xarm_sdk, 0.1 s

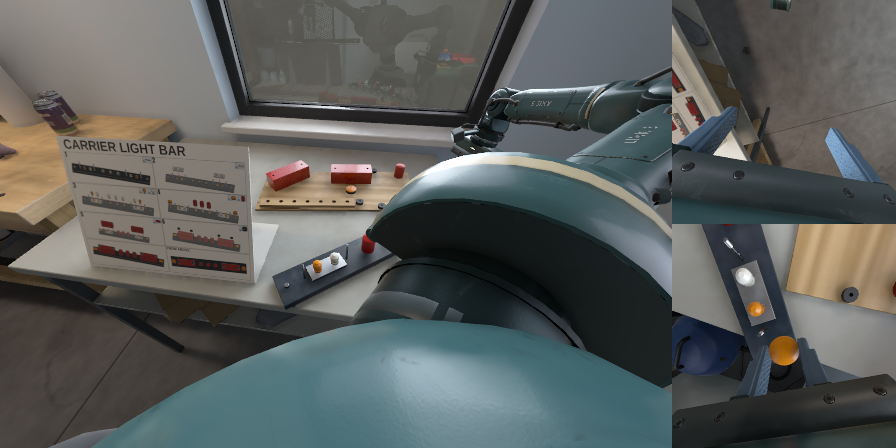R 138 -691 94, 10 17 -98, 89 -46 1, 34. L 482 231 285, 0 0 -100, 0 100 0, 110. Base. Head -52 46. Camera 79 -63 473, 43 -55 -72, -78 -62 0
right.set_servo_cartesian([138.4, -690.9, 93.9, 179.5, -11.5, 62.9])
right.set_gripper_position(260)
left.set_servo_cartesian([482.1, 231.1, 285.3, -180.0, 0.0, -180.0])
left.set_gripper_position(850)
base.move(0.0, 0.0, 0.0)
head.move(-51.5, 45.8)

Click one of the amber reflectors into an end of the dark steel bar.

right.set_servo_cartesian([111.4, -698.5, 67.9, 179.5, -11.5, 66.9])
right.set_gripper_position(200)
left.set_servo_cartesian([482.2, 231.1, 285.3, -180.0, 0.0, -180.0])
base.move(0.1, -0.1, 0.0)
